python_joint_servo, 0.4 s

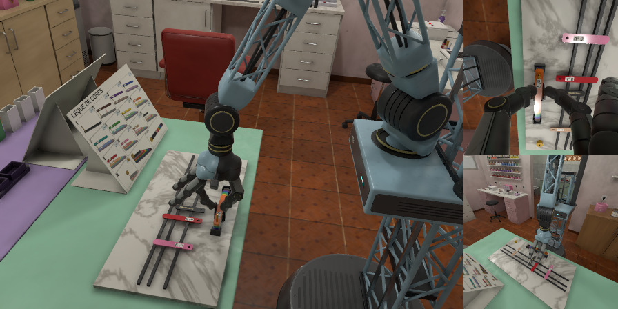R joints -29 29 -9 126 11 25 11, 542 185 97, 1 0 -100, 100 0 1, 12, tips 0 -19 176, 30 118 163, 0 16 178, -30 124 157. Torso joints 517. Camera 421 944 778, 10 -82 -56, -99 -15 5
arm.servo_j([-0.508, 0.511, -0.165, 2.197, 0.190, 0.440, 0.196])
arm.gripper.move(0.012)
arm.move_thumb(0.000, -0.019, 0.176)
arm.move_index(0.030, 0.118, 0.163)
arm.move_middle(0.000, 0.016, 0.178)
arm.move_ring(-0.030, 0.124, 0.157)
torso.move(0.517)

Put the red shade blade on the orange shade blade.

arm.servo_j([-0.447, 0.489, -0.105, 2.165, 0.110, 0.484, 0.002])
arm.move_index(0.030, 0.121, 0.160)
arm.move_middle(0.000, 0.017, 0.178)
